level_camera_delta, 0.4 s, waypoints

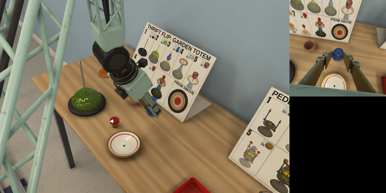R 30 689 762, 36 88 30, 65 -1 -76, 54. Base. Camera 807, 1 64 77, 100 -1 0

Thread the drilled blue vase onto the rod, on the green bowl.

R429436535500491501490 B500500500
